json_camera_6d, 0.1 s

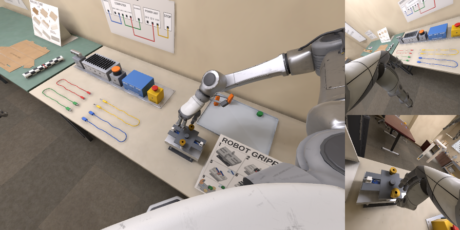R 75 44 696, 0 59 81, -87 40 -30, 31, tips 15 27 134, 26 74 135, 7 74 135, -11 43 71. L -506 45 412, 0 59 81, 30 77 -56, 104, tips 9 10 133, 25 -112 135, 6 -113 135, -11 -113 131. Base. Camera 733, 0 -59 -81
{"right": {"position": [0.075, 0.044, 0.696], "rotation": [0.500, 0.700, -0.510, -0.866, 0.404, -0.295], "gripper": 0.031, "thumb": [0.015, 0.027, 0.134], "index": [0.026, 0.074, 0.135], "middle": [0.007, 0.074, 0.135], "ring": [-0.011, 0.043, 0.071]}, "left": {"position": [-0.506, 0.045, 0.412], "rotation": [0.953, -0.245, 0.179, 0.303, 0.771, -0.560], "gripper": 0.104, "thumb": [0.009, 0.010, 0.133], "index": [0.025, -0.112, 0.135], "middle": [0.006, -0.113, 0.135], "ring": [-0.011, -0.113, 0.131]}, "base": [0.000, 0.000, 0.000]}

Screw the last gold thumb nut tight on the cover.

{"right": {"position": [0.083, 0.062, 0.683], "rotation": [0.530, 0.689, -0.494, -0.848, 0.431, -0.309], "gripper": 0.032, "thumb": [0.014, 0.026, 0.134], "index": [0.025, 0.075, 0.135], "middle": [0.007, 0.075, 0.135], "ring": [-0.011, 0.044, 0.071]}, "left": {"position": [-0.506, 0.045, 0.412], "rotation": [0.953, -0.245, 0.178, 0.303, 0.771, -0.560], "gripper": 0.104, "thumb": [0.009, 0.010, 0.133], "index": [0.025, -0.112, 0.135], "middle": [0.006, -0.113, 0.135], "ring": [-0.011, -0.113, 0.131]}, "base": [0.000, 0.000, 0.000]}
